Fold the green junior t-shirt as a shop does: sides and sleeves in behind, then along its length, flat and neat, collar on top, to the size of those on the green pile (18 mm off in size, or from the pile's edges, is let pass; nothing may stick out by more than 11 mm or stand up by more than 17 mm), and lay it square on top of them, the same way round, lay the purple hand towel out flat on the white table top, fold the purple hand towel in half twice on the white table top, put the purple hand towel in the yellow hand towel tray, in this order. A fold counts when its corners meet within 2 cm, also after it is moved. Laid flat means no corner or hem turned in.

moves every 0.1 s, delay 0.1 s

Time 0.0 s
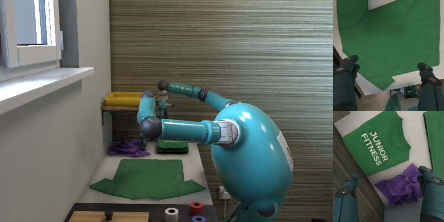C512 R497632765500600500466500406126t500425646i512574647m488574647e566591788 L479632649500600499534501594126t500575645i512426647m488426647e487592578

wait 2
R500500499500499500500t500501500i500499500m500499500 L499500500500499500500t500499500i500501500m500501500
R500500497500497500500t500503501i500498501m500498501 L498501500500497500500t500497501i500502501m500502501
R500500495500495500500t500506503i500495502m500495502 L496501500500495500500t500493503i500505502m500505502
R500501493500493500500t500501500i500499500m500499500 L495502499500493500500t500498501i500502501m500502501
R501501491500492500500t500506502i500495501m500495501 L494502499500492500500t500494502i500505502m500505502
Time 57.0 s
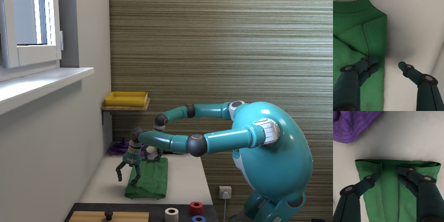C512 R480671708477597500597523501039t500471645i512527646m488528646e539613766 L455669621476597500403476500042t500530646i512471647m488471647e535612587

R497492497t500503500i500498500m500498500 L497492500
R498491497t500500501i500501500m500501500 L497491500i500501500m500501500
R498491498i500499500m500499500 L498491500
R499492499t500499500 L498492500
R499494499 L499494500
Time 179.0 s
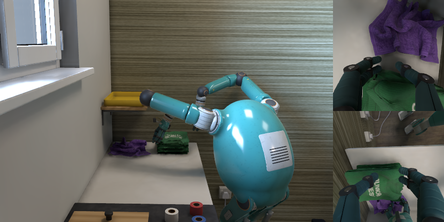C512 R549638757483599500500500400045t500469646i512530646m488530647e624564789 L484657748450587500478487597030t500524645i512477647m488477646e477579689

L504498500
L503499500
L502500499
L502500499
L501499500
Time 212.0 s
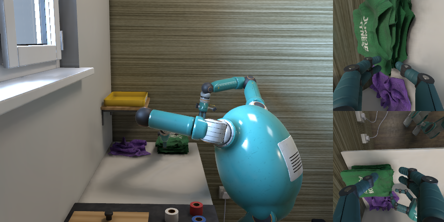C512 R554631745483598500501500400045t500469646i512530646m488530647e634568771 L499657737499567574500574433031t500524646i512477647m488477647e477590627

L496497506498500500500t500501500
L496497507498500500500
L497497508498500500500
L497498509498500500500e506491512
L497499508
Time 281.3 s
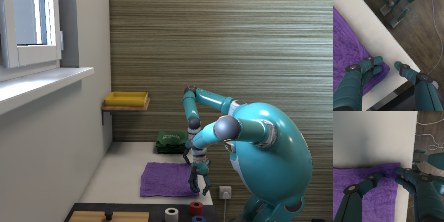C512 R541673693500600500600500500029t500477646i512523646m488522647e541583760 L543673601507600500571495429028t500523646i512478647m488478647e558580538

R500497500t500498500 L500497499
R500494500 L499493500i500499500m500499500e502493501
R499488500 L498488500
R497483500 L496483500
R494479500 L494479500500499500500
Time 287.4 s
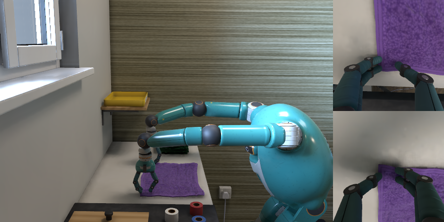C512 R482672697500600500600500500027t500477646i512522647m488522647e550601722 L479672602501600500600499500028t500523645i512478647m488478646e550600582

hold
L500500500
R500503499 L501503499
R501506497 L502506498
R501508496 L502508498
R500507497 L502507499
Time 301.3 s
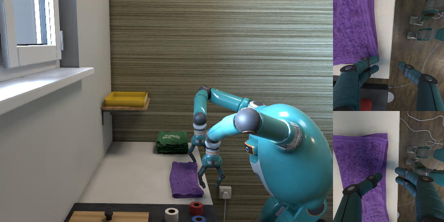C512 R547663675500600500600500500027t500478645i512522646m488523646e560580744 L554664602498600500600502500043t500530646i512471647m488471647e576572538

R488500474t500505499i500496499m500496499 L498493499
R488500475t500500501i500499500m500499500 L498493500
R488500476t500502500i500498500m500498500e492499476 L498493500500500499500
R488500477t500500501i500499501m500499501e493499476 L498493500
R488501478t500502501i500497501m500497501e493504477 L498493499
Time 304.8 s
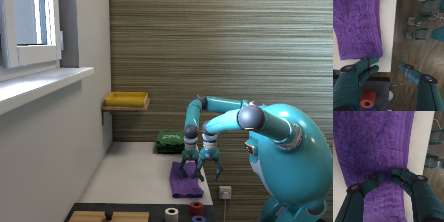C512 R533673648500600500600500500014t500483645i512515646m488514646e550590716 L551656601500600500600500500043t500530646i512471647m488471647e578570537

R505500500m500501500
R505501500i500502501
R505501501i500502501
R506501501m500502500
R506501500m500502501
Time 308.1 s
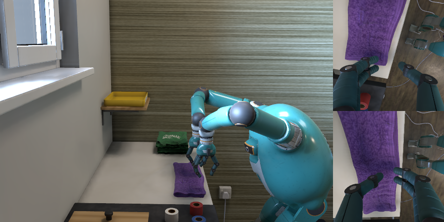C512 R543658655500600500600500500022t500480645i512519647m488519647e554580726 L548654612500600500598500520043t500530646i512470647m488470647e571568547

R506492524t500499501i500501500m500501500 L491498534501483500500i500499500m500499500
R508493527m500501500 L491498535501482500500
R509494529t500498500i500502500m500502500 L492499534500482500500t500501500m500499500
R509494531m500501500e516494529 L492499534500482500500
R510495534m500501500e519493530 L492500534500482500500i500499500m500499500
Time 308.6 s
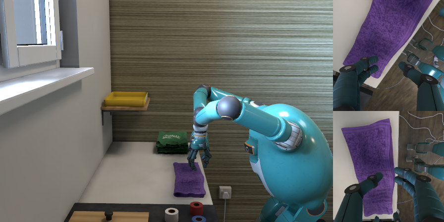C512 R547653670500600500600500500025t500478646i512521647m488521647e561576743 L542653632500600500585500553045t500532646i512469647m488469647e561566568

R511495537m500501500 L492500535500482500500
R512496538t500499500i500501500 L493501535500482500500t500501500m500499500e493499536
R513497542m500501500 L493503535501482500500e495499536
R513498543t500499500m500501500 L493503535501482501500i500499500m500499500e496502534
R513499540 L493503534500482501500e496506534
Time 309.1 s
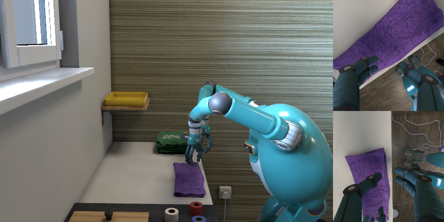C512 R553651689500600500600500500028t500477645i512522647m488522647e573575759 L538654649500600500564500577047t500532646i512469647m488469647e558565583

R511499536 L493504535500482500500t500501500m500499500e497508534
R509499530 L493505534500482500500e499507534
R507500523 L494506532500482500500i500499500m500499500e501506534
R505499515 L495506532500482500500
R503501509 L496508530500483500500
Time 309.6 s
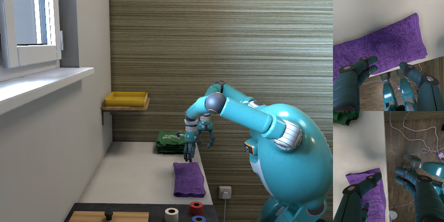C512 R559651707500600500600500500029t500476645i512522647m488522647e590576773 L534656668500600500534500594048t500533646i512468647m488468647e557569602

R501500504 L496508527501484500500
R500500501 L497510524501486500500
L498513519500490500500
L499516516500493501500
L499515512500494501500
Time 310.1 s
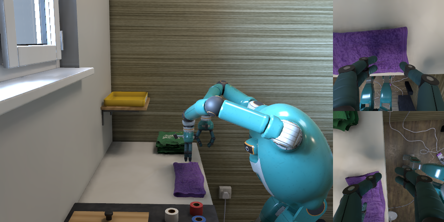C512 R559651709500600500600500500029t500476645i512522647m488522647e592576775 L533661682500600500507500600049t500533646i512467647m488467647e558576617

L500513509501496500500
L500509506501498500500
L500505504500498500500
L500502502
L500501500
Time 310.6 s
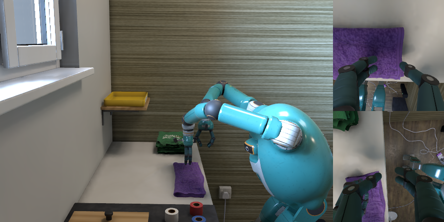C512 R559651709500600500600500500029t500476645i512522647m488522647e592576775 L532667687500600500500500600049t500533646i512467647m488467647e558581622

hold
hold
L500501500
L500505499
L500509497
L500511497
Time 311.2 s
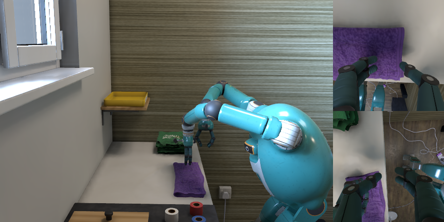C512 R559651709500600500600500500029t500476645i512522647m488522647e592576775 L532668687500600500500500600049t500533646i512467647m488467647e558581622

L499512497
L500511499
L500508500
L500505500
hold
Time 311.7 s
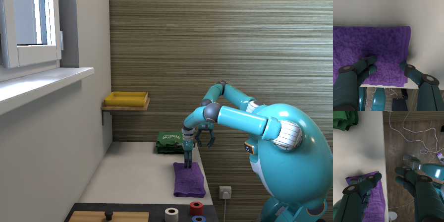C512 R559651709500600500600500500029t500476645i512522647m488522647e592576775 L532674685500600500500500600049t500533646i512467647m488467647e557584622

Lt500501500
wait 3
Lt500501499
Lt500499500
L500503499t500496499i500503499m500503499
Lt500491499i500506499m500506499
L500503498t500486497i500510498m500510498
Lt500484496i500513498m500513498
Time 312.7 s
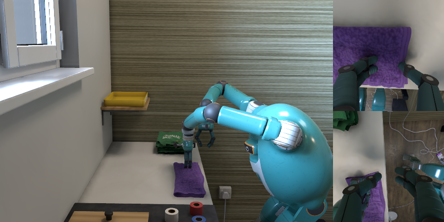C512 R559651709500600500600500500029t500476645i512522647m488522647e592576775 L532674685500600500500500600041t500529645i512470646m488470646e557584622

L500502499t500486496i500512498m500512498
L500502499t500492498i500509499m500509499
L500502498t500497500i500504500m500505500
Lt500501502i500502501m500502501
L501502499t500503502i500499501m500500501
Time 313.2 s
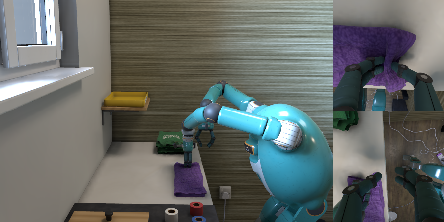C512 R559651709500600500600500500029t500476645i512522647m488522647e592576775 L532674684500600500500500600015t500514641i512483644m488483644e557584621

L501503499t500507503i500495502m500496502
L500503498t500508504i500494503m500495503
L500503498t500506503
L500504498t500499500i500499501m500499501
L500504498t500493497i500504499m500504499
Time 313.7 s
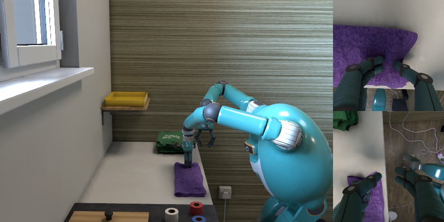C512 R560651709500600500600500500029t500476645i512522647m488522647e592576775 L532674684500600500500500600023t500521645i512481646m488481646e557584620

L500504497t500487496i500508498m500508498
L500503497t500486495i500509497m500509497
Lt500488496i500509498m500509498
L500503499t500490496i500508498m500509497
L500503498t500490496i500508498
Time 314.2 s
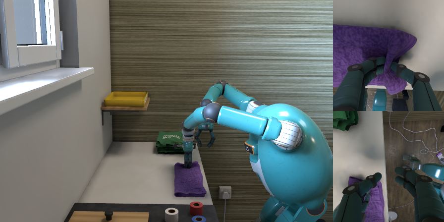C512 R559651709500600500600500500029t500476645i512522647m488522647e592576775 L532674683500600500500500600008t500512642i512487644m488487644e557584620

Li500508498
L500503498m500508498
Lt500489496i500508498
L500503497
Lm500508497
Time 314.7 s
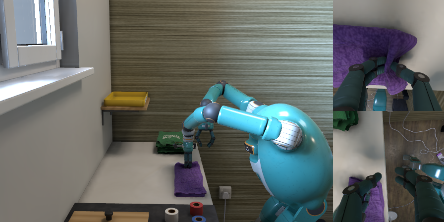C512 R559651709500600500600500500029t500476645i512522647m488522647e592576775 L532674683500600500500500600007t500512643i512488644m488488645e556584619

L500503497t500488495i500508497m500509497
hold
hold
L500504498
Li500509497
L500503498
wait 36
L500501499500500500500
L500501498
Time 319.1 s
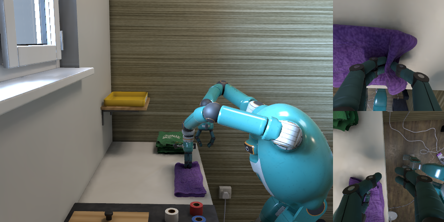C512 R559651709500600500600500500029t500476645i512522647m488522647e592576775 L532674682500600501500499600006t500512643i512489644m488488645e556583618

L500499497
L500496496
L500493495
L500490494501500500500t500488495m500509497
L500488494502500500500
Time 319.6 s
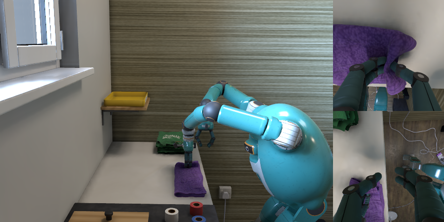C512 R559651709500600500600500500029t500476645i512522647m488522647e592576775 L532672680500600501500499600006t500511643i512489645m488489645e556581617

L499486492502500500500
L500485490502500500500t500487494i500509497
L500483488503500500500
L499482486504500499500
L499482483504500499500m500509496
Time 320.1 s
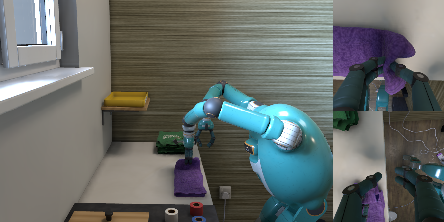C512 R559651709500600500600500500029t500476645i512522647m488522647e592576775 L532664675499600506500494600005t500511644i512489645m488489645e555574606

L499484482504500500500i500509497
L500485482504500500500
L500487482504500500500
L499489481504500499500
L499490479504500499500
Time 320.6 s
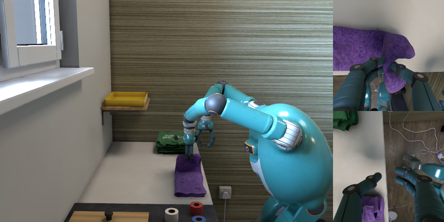C512 R559651709500600500600500500029t500476645i512522647m488522647e592576775 L532655665500599513500487599005t500512644i512489645m488489645e556568591

L499491478504500500500m500509497e505491473
L500492478504500500500
L500492478504500500500
L499494476504500500500i500509497
L499496476505500499500t500486494
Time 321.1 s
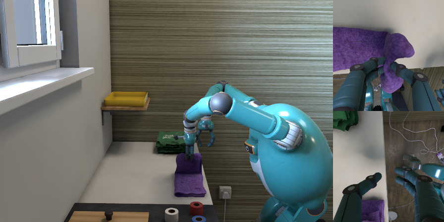C512 R559651710500600500600500500029t500476645i512522647m488522647e592576775 L532651655500598520500480598005t500512644i512489645m488489645e558565579

L499498477505500499500
L499499477505500500500
L499502477505500500500i500509497m500509497
L499504477505500500500
L499506477505500500500t500485493m500510496
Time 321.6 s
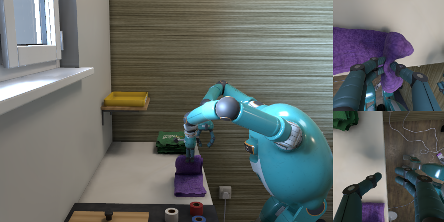C512 R559651709500600500600500500029t500476645i512522647m488522647e592576775 L532650642500596529500471596005t500512644i512490645m488490645e562568562

L499507477505500500500i500509497
L499508477505500500500e510509476
L499508478505500500500e511507478
L500509479504500500500
L499509480504500500500
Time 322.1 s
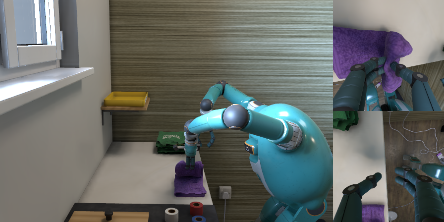C512 R559651709500600500600500500029t500476645i512522647m488522647e592577775 L531654630500592539500461592005t500512645i512490645m488490645e568572548

L499511481504500500500
L499512482504500500500
L499514483503500500500
L499515484503500500500i500509497
L499514486503500500500
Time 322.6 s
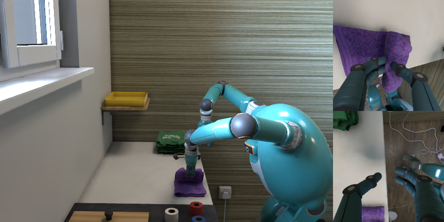C512 R559651709500600500600500500029t500476645i512522647m488522647e592577775 L531661619500589545500455589005t500512645i512490645m488490645e573580537

L500513488502500500500
L500512490502499500500
L499511492
L499508494501500500500
L500506495501500500500
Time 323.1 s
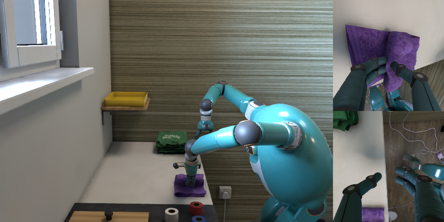C512 R559651709500600500600500500029t500476645i512522647m488522647e592577775 L531667614500587549500451587005t500512645i512490645m488490645e575584534

L500505496501500500500
L500503498
hold
hold
hold
L500498500
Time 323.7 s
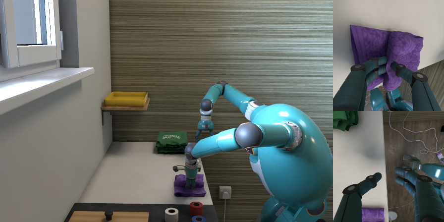C512 R559651709500600500600500500029t500476645i512522647m488522647e592577775 L531669612500587550500450587005t500512645i512490645m488490645e576585533

L500496500
L500493502
L500490503
L500489503
L500490504
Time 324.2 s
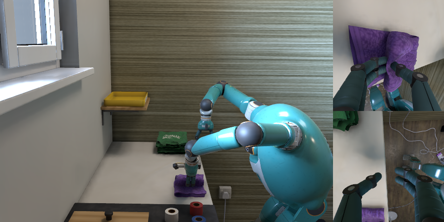C512 R559651709500600500600500500029t500476645i512522647m488522647e592577775 L531666613500587550500450587005t500512645i512490645m488490645e576584533

L500492505e499494503
L500494505e498494504
L500496505
L501500505
L501502507
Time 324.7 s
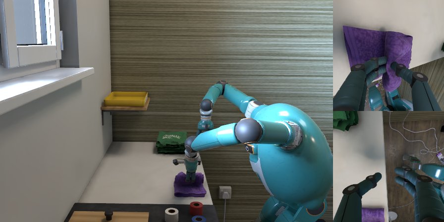C512 R559651709500600500600500500029t500476645i512522647m488522647e592576775 L531662616500587550500450587005t500512645i512490645m488490645e575581534

L501505507
L501507505
L500508502
L500508499
L500508498
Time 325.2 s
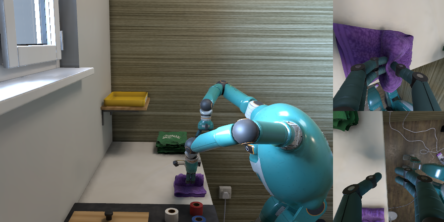C512 R559651709500600500600500500029t500476645i512522647m488522647e592576775 L531666618500587550500450587005t500512645i512490645m488490645e574583536

L500508497
L500507496
L500505496
L500503497
hold
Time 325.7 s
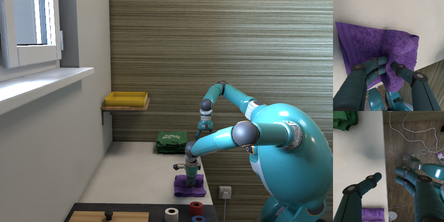C512 R559651709500600500600500500029t500476645i512522647m488522647e592576775 L531669616500587550500450587005t500512645i512490645m488490645e574584535

L500501500
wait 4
L500498500
L500496501
L500492502
L500488503
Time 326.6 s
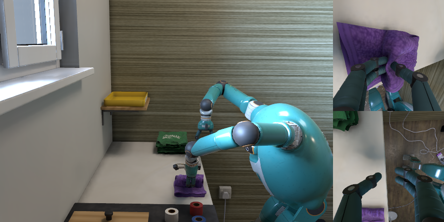C512 R559651709500600500600500500029t500476645i512522647m488522647e592576775 L531668616500587550500450587005t500512645i512490645m488490645e574584535

L500485505
L500483507
L500483508
L500485509499500499500
L501486510497500499500e495487511
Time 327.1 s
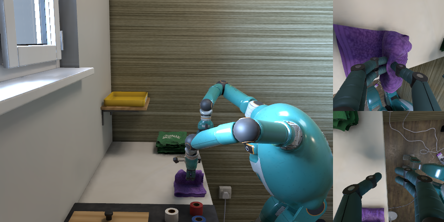C512 R559651709500600500600500500029t500476645i512522647m488522647e592576775 L531660619500587549500451587005t500512645i512490645m488490645e574580536

L501486512495500500500
L501487514495500500500
L500487515495500500500
L500488516495501500500
L501489517494501500500
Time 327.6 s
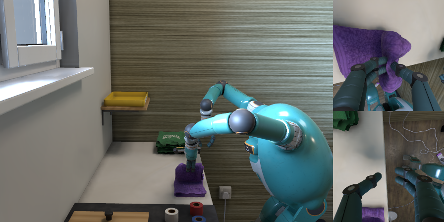C512 R559651709500600500600500500029t500476645i512522647m488522647e592576775 L531653625500591543500457591005t500512645i512490645m488490645e571574543

L500492516495500500500
L500494513496499500500i500510496
L500496509
L501498505499500500500
hold
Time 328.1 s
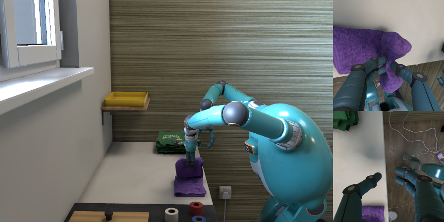C512 R559651709500600500600500500029t500476645i512522647m488522647e592576775 L532649633500594535500465594005t500512645i512490645m488490645e567569552

L500501499
L500503496501500500500
L500504493502500500500
L500506490503500500500
L500508489503500500500
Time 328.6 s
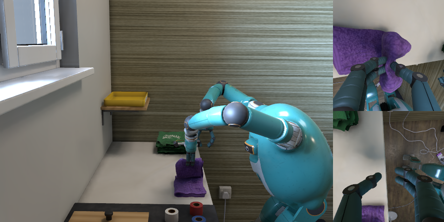C512 R559651709500600500600500500029t500476645i512522647m488522647e592576775 L532650632500593536500464593005t500512645i512490645m488490645e567570550

L499509489503500500500
L499509489503500500500
L500510489503500500500
L500510489503500500500
L500511489503500500500
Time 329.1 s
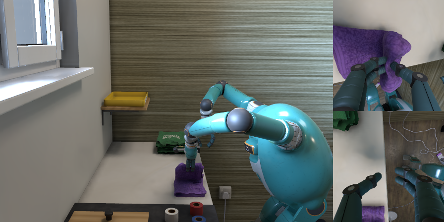C512 R559651709500600500600500500029t500476645i512522647m488522647e592576775 L532655625500591542500458591005t500512645i512490645m488490645e570576542

L500511490503500500500
L500511490502500500500
L500511490502500500500e503505495
L500512491502500500500
L499512492502500500500
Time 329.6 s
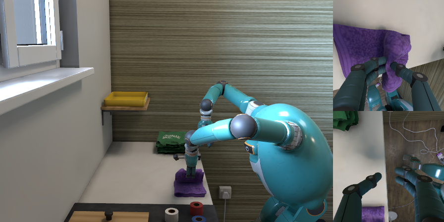C512 R559651709500600500600500500029t500476645i512522647m488522647e592577775 L532662620500589546500454589005t500512645i512490645m488490645e573580538

L499512492502500500500
L500512492502500500500
L500509494502500500500
L499507495
L499505497501500500500
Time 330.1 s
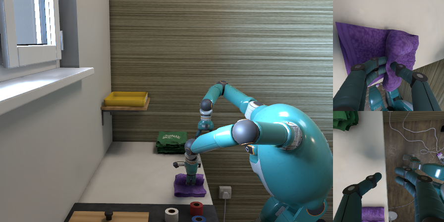C512 R559651709500600500600500500029t500476645i512522647m488522647e592577775 L532667616500587549500451587005t500512645i512490645m488490645e574583536

L500503498
hold
L500501500
hold
hold
hold
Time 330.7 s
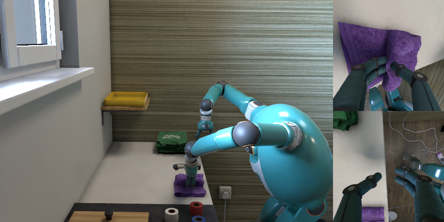C512 R559651709500600500600500500029t500476645i512522647m488522647e592577775 L531669616500587550500450587005t500512645i512490645m488490645e574584535

hold
L500499500t500490495i500505498m500506498
L500498500498500500500t500499498i500498500m500498500
L500498500497499501500t500505501i500493502m500493502
L500498500497499500500t500509501i500490502m500489502
L500498500497500500500i500492501
Lt500509500i500492500m500492500
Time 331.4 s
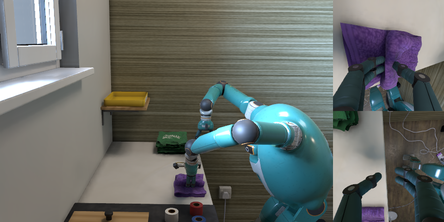C512 R559651709500600500600500500029t500476645i512522647m488522647e592577775 L531668615500589546500454589022t500520646i512481647m488481647e573582536

L501499500498500500500t500503500i500497500m500497500
L501498500497500500500t500506500i500494500m500495500
L500498501497500500500t500503500i500496500
L500498501497500500500t500506500i500493500m500493500
L500498500497500500500t500503500i500497500m500497500
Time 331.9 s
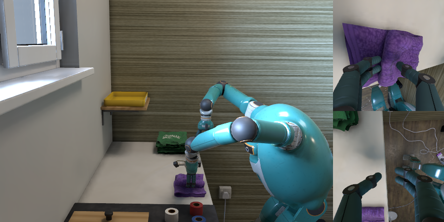C512 R559651709500600500600500500029t500476645i512522647m488522647e592577775 L531667615500591541500459591036t500527646i512474647m488474647e572581538

L500498500497500500500t500506500i500494500m500494500
L500499500497500500500t500503500i500497500m500497500
L500499500497500500500t500507500i500493500m500493500
L500498500497500500500t500503500i500497500m500497500
L500498500497500500500t500507500i500493500m500493500
